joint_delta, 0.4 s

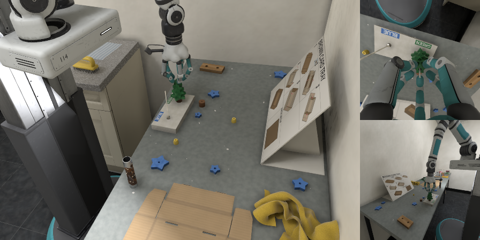R joints -54 42 124 0 14 -7, 293 328 936, 0 0 -100, 48 88 0, 28, tips 0 -22 146, 22 -7 146, 13 18 146, -12 17 145, -21 -7 146. Torso joints 867. Base. Camera 818 -552 1568, -40 66 -64, 88 46 -7

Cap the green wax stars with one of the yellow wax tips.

R529435525499540486503t500499500i501500500m500501500r498502501l499500500 B500500500
